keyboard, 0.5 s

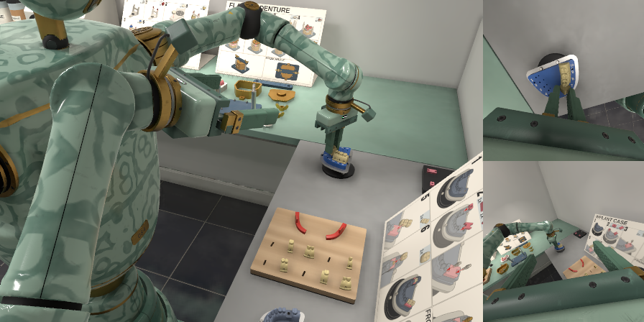R -3 246 500, 70 29 65, 66 7 -75, 110. L 251 596 910, 1 100 1, -81 1 -58, 15. Base. Camera 1533, 0 58 82, 100 0 0

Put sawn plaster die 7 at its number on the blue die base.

L> d1 f5 s1 x15
